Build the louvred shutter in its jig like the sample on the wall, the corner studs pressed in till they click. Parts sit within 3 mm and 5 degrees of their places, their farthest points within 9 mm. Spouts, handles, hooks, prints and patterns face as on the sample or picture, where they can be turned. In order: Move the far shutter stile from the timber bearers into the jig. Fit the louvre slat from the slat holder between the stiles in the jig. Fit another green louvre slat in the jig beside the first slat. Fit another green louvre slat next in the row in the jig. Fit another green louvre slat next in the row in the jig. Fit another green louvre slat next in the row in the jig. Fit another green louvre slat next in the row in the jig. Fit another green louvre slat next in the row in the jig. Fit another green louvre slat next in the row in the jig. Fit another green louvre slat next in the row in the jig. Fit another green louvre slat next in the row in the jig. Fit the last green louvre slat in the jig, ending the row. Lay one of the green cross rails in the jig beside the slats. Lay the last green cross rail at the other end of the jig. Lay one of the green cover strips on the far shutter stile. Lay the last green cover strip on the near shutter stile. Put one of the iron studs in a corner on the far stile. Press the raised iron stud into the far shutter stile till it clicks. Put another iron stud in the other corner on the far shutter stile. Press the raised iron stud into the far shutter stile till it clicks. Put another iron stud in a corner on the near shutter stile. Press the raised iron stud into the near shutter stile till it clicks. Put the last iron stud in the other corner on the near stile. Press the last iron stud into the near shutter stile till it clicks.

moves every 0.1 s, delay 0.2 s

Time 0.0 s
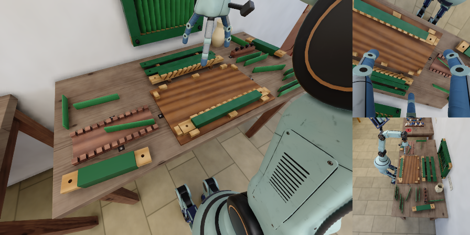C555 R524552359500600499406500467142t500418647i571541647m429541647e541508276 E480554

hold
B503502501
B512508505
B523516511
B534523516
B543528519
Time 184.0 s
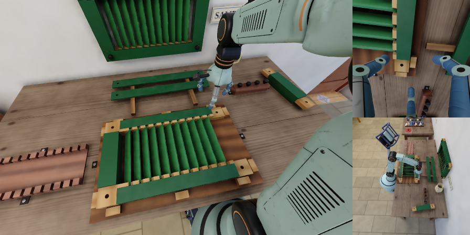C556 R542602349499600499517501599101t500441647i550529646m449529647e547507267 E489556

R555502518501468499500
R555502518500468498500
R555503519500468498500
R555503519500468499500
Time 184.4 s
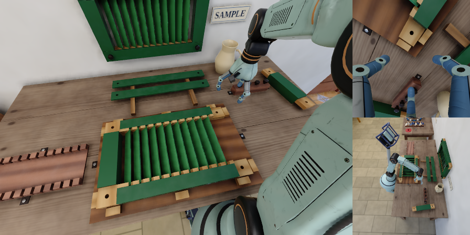C556 R566602356498600500469500595101t500441647i550529646m449529647e550509275 E489556

R554502518500469499500
R555502518501468499500
R556503519501467499500
R555503518500468499500
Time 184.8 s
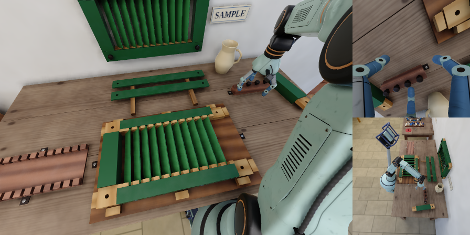C556 R590603364499600499428500570101t500441647i550529646m449529647e558515285 E489556

R554502518500469499500
R554502518501469499500
R553502517501469499500
R549502516500471499500
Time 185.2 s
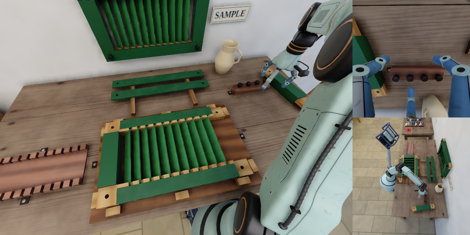C556 R614604371499600499404499528101t500441647i550529646m449529647e570524296 E489556

R544503515500474499500
R538503513500478499500
R533504512501481499500
R525506510501486500500
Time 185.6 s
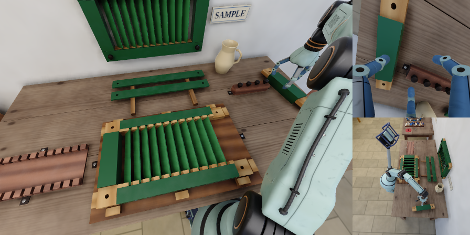C556 R635605378500600499401499486101t500441647i550529646m449529647e585538306 E489556

R519508508500490500500
R511508505500495499500
R505507504500498499500
hold
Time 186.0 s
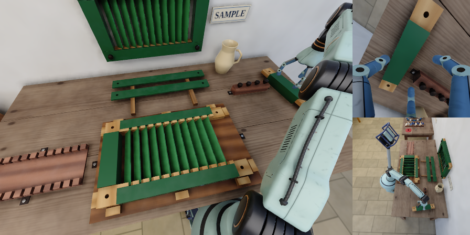C556 R646608381500600499405499467101t500441647i550529646m449529647e595554311 E489556

hold
R500500500
hold
hold
R501504502
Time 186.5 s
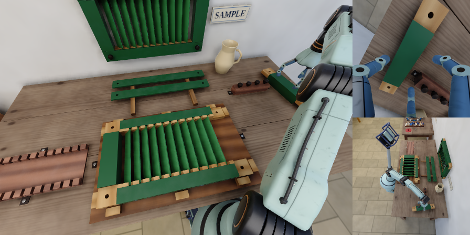C556 R646609382500600499406500467101t500441647i550529646m449529647e596557312 E489556

R502509503501500501500
R503515504
R504519504
R502520503
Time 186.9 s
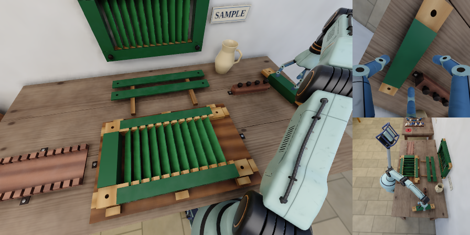C556 R647612383500600500406500467101t500441647i550529646m449529647e597558313 E489556

R500518502
R500513500
R500508500
R500504500
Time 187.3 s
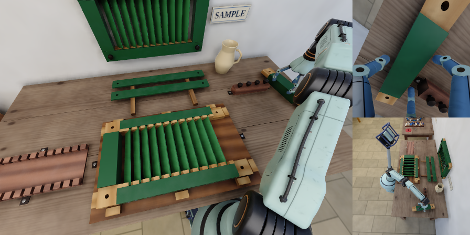C556 R648620384499600500406499467101t500441647i550529646m449529647e597560314 E489556

hold
hold
hold
Rt500513500i489494500m510494500
Rm511494500
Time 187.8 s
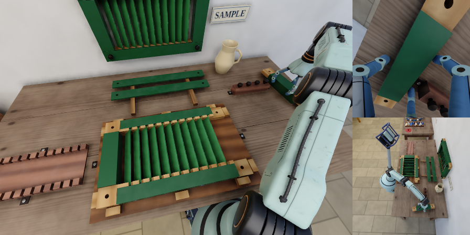C556 R648621384500600500406500467101t500441647i550529646m449529647e597560314 E489556

Rt500511500i489494500m510494500
Rt500499500i496497500m504498500
Rt500492500i501500500m504497500
Rm504497500
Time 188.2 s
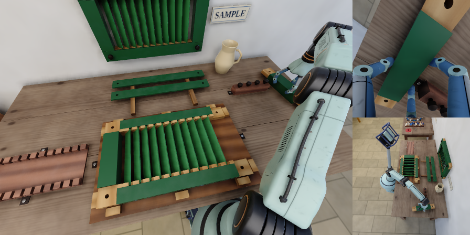C556 R648621384500600500406500467080t500451647i540524646m458524647e597560314 E489556

Ri501500500m504497500
Rm500499500
Rt500511500i488493499m511493498
Rt500521497i477486494m522487493
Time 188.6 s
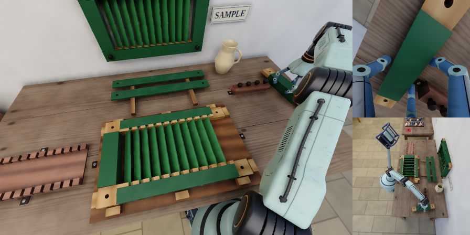C556 R648621384500600500406500467084t500444647i541524646m461523647e597560314 E489556

Rt500527495i470482489m530482488
Rt500524495i478485491m523484490
Rt500531492i481482491m519481491
Rt500528494i483484493m517484492
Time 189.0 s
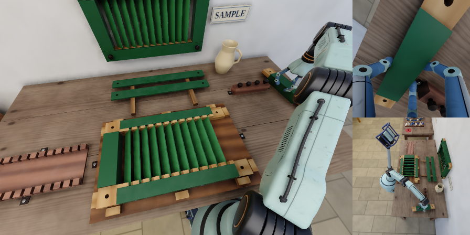C556 R648622384500600500406500467058t500450647i524520643m477519643e597560314 E489556

R500497500t500526495i485485494m515485493
R500492500t500524495i489487495m512486494
R499484498t500520497i496489498m505487497
R497475495t500516498i501492500m500490500
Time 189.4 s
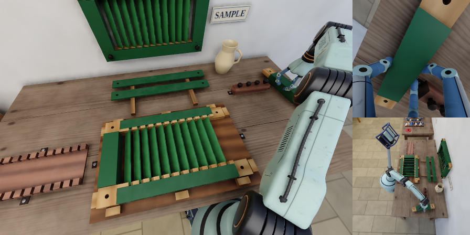C556 R648621384499600500406499467054t500450647i519519643m480520643e597560314 E489556

R494466492t500513499i505493501m497492501
R490460488t500510499i506494501m495492501
R480464483t500509500i508495501m494493501
R467475476499501500500t500508500i508496501m493494501
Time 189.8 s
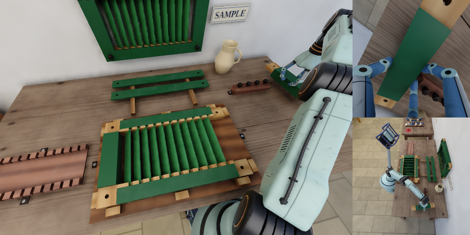C556 R646609381499600500406500467057t500449647i521520645m479520645e596556312 E489556

R457486471499502500500t500510499i505495500m495494500
R452493468499503500500t500514498i497492498m502492498
R448498466499503500500t500520497i489488495m510488495
R446499466498502500500t500524496i486486493m514486493
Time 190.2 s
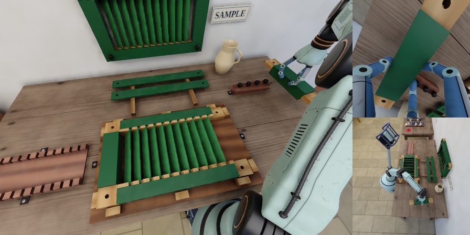C556 R631600371500600500405500469061t500448647i526520645m475519645e583533302 E489556

R447499466498502500500t500523496i488487494m512488494
R447500466499503500500t500521497i491488495m509489495
R446499466499503500500t500519497i493489496m507490496
R446499466498503501500t500518498i494490497m505490497
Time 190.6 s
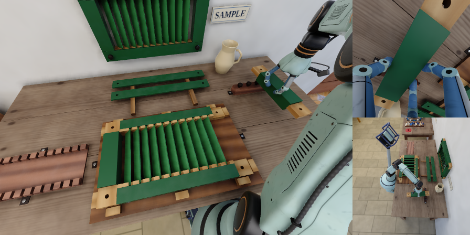C556 R607600356501600499404500472057t500449647i523519644m478519645e566516286 E489556

R447499466498502501500i495490497m505491497
R447499467498502500500t500517498
R447499467499503500500
R448499467499503501500
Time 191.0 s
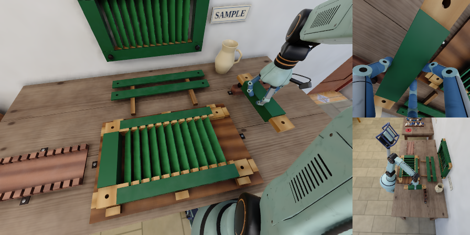C556 R583600342501600497403500476058t500449647i524519645m477519645e553507270 E489556

R449499468498502501500
R455500470498502501500
R464502471499502501500
R476506471
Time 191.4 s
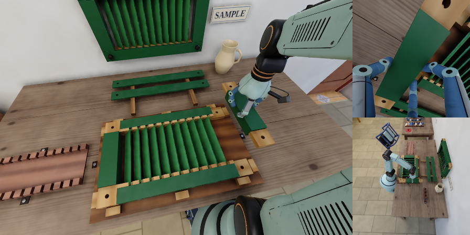C556 R561600327501600496402500480058t500449647i524519645m477519645e547503252 E489556

R486509472
R493509477
R497507482
R500504488499501500500
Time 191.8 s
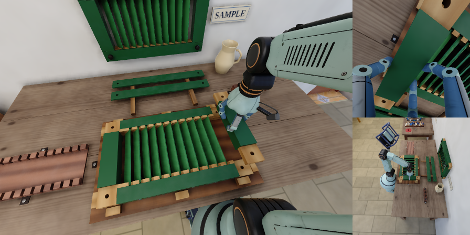C556 R551603315501600496402500481058t500449647i524519645m477519645e547503240 E489556

R500502493
hold
R500500500
Rt500518497i494489496m507491496
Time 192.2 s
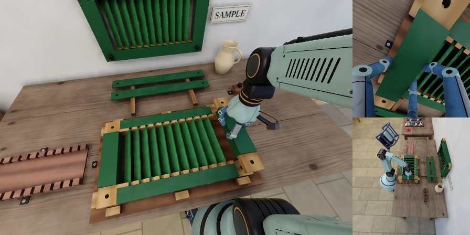C556 R551605310501600495402500482058t500449647i524519645m477519645e548503235 E489556

hold
hold
R500501500499499500500
R500504500497498500500
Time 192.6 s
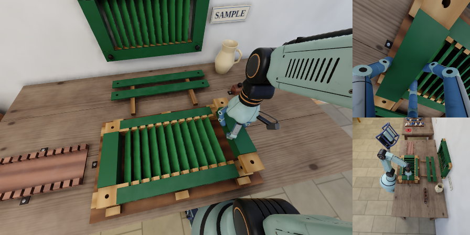C556 R551605310501600495402500482058t500449647i524519644m478519644e548503236 E489556

R499506500
R499506500499499499500
R500505500
R500503502500500500500
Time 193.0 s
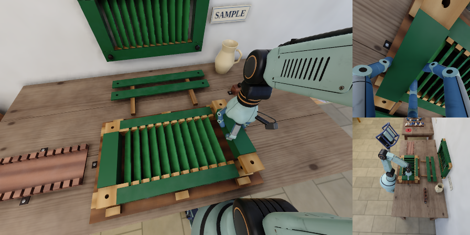C556 R551607310501600492402499480058t500449647i524519644m478519644e548503238 E489556

R500503502501500500500
R500503501502500500500t500518498i492489496
R500503499503500501500
R500503498503500501500
